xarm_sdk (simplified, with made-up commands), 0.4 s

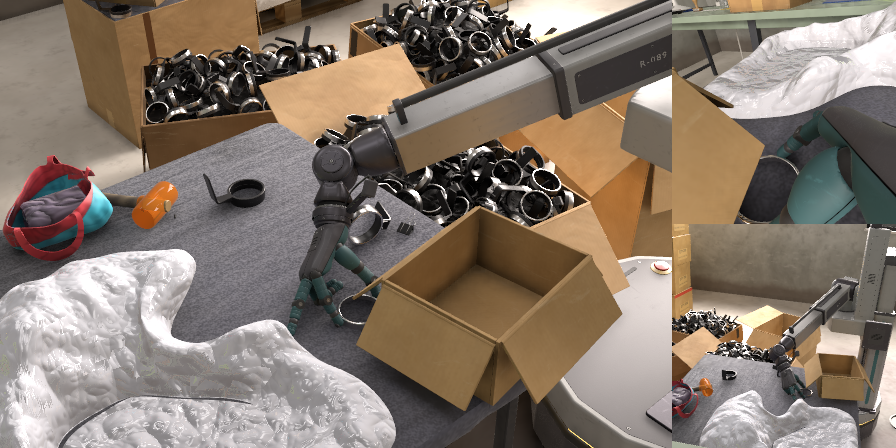R 213 722 630, -66 -7 -75, -6 100 -4, 93, tips 17 -5 122, 21 80 123, 4 150 97, -9 32 79, -19 33 72. Camera -581 1331 1521, 65 -48 -59, -62 -78 -4
arm.set_servo_cartesian([212.8, 721.6, 630.4, -177.2, -41.7, -178.2])
arm.set_gripper_position(850)
arm.move_thumb(17.0, -5.2, 122.0)
arm.move_index(21.3, 79.9, 123.3)
arm.move_middle(4.4, 150.1, 96.7)
arm.move_ring(-8.9, 31.8, 79.4)
arm.move_little(-18.8, 32.7, 72.1)

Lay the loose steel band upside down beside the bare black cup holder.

arm.set_servo_cartesian([217.7, 721.3, 633.8, -177.6, -38.5, -178.7])
arm.move_thumb(16.1, -2.4, 122.0)
arm.move_index(21.3, 76.4, 123.3)
arm.move_middle(4.4, 149.2, 97.3)
arm.move_ring(-9.2, 31.6, 78.6)
arm.move_little(-18.5, 32.9, 72.4)
